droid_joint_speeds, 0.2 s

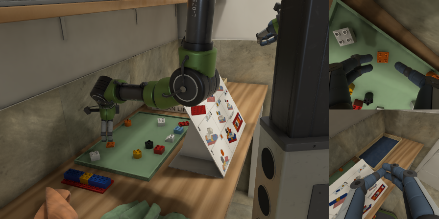R joints -2 -16 138 55 -80 68, 481 -85 370, 78 26 -56, 27 -96 -6, 0, tips 0 -4 145, 12 4 146, -12 5 146. L joints 52 -3 88 39 -55 113, 394 524 52, 10 10 -99, 99 1 10, 45, tips 0 31 133, 12 -32 136, -12 -31 135. Torso joints 832. Base. Camera -579 347 544, 93 -4 -38, -6 -100 -4

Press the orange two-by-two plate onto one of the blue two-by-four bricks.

[-0.01, 0.01, 0.00, -0.01, 0.00, 0.01, 1.00, 0.000, 0.000, 0.000, 0.000, 0.000, 0.000, 0.000, 0.000, 0.000, 0.00, 0.01, -0.01, 0.00, 0.00, 0.00, 0.77, 0.000, -0.066, -0.015, 0.000, 0.052, -0.009, 0.000, 0.052, -0.011, 0.000, 0.000, 0.000, 0.00]
